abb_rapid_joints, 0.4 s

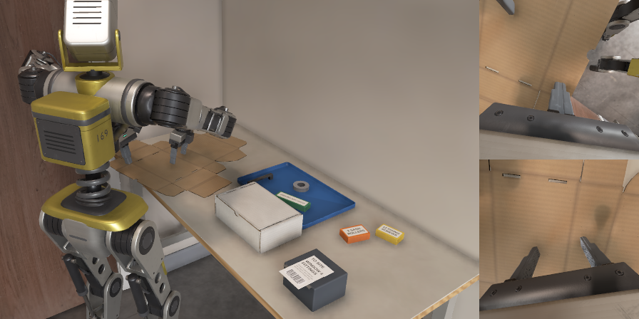R joints 61 8 -79 63 69 -73 -39, 490 21 23, -1 21 -98, 100 3 0, 80. L joints 89 46 -125 119 66 -51 -19, 351 155 42, 8 -15 -98, -98 17 -11, 0. Torso joints 460. Base. Camera -962 -825 865, 82 33 -46, 38 -93 1
T_ROB_R: MoveAbsJ [61.0,7.9,-79.1,63.3,69.1,-73.2,-38.6], vmax, fine, tool0;
T_ROB_R: g_MoveTo 80.0;
T_ROB_L: MoveAbsJ [88.7,45.9,-124.6,119.2,65.8,-50.6,-18.7], vmax, fine, tool0;
T_ROB_L: g_MoveTo 0.0;
Set_torso [460.3];
Set_base [0.0,0.0,0.0];

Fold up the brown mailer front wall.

T_ROB_R: MoveAbsJ [58.7,11.7,-78.4,70.3,62.8,-72.3,-15.3], vmax, fine, tool0;
T_ROB_L: MoveAbsJ [79.6,48.8,-126.0,128.3,45.2,-51.6,-13.3], vmax, fine, tool0;
Set_base [-0.1,0.0,0.0];
